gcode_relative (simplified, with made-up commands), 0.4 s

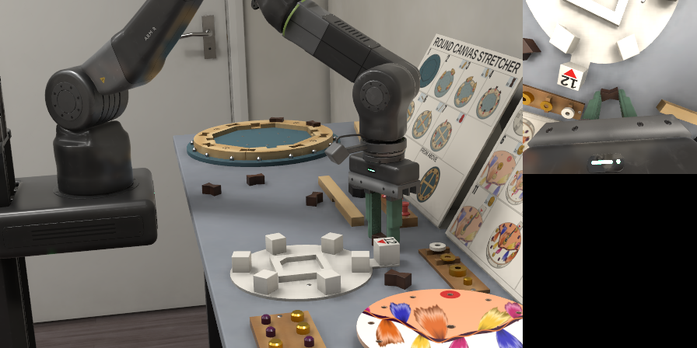R 517 -426 23, 0 0 -100, -45 89 0, 31. Base. Camera 161 -1666 488, 13 95 -27, 99 -15 -5

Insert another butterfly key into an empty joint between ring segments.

G91 G1 X-1.6 Y7.8 Z61.8 A-0.6 B0.4 C-0.5 S21.3
